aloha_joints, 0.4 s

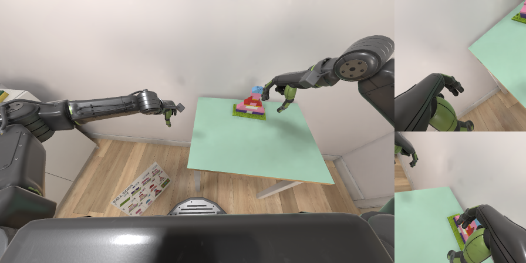R joints 62 71 -43 119 79 -77 19, 446 -290 1011, -1 0 -100, 91 42 -1, 54, tips 15 13 124, 24 81 125, 6 81 125, -10 41 66, -21 39 60. L joints 81 40 -97 106 45 -62 69, 522 112 847, -1 0 -100, -99 17 1, 60, tips 15 -9 124, 24 -84 125, 6 -84 126, -10 -41 66, -22 -39 60. Torso joints 386. Base. Head -1 55. Camera 93 -14 1344, 57 0 -82, -2 -100 -1
[1.405, 0.706, -1.695, 1.845, 0.784, -1.075, 1.210, 0.62, 0.015, -0.009, 0.124, 0.024, -0.084, 0.125, 0.006, -0.084, 0.126, -0.010, -0.041, 0.066, -0.022, -0.039, 0.060, 1.077, 1.235, -0.753, 2.076, 1.384, -1.349, 0.334, 0.56, 0.015, 0.013, 0.124, 0.024, 0.081, 0.125, 0.006, 0.081, 0.125, -0.010, 0.041, 0.066, -0.021, 0.039, 0.060, 0.386, 0.000, 0.000, 0.000, -0.017, 0.960]

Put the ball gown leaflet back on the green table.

[1.406, 0.700, -1.695, 1.849, 0.782, -1.085, 1.216, 0.62, 0.015, -0.009, 0.124, 0.024, -0.084, 0.125, 0.006, -0.084, 0.126, -0.010, -0.041, 0.065, -0.021, -0.039, 0.060, 1.070, 1.249, -0.750, 2.077, 1.394, -1.337, 0.324, 0.56, 0.015, 0.012, 0.124, 0.024, 0.082, 0.125, 0.006, 0.081, 0.125, -0.010, 0.041, 0.066, -0.021, 0.039, 0.060, 0.386, 0.032, 0.101, 0.051, -0.019, 0.958]
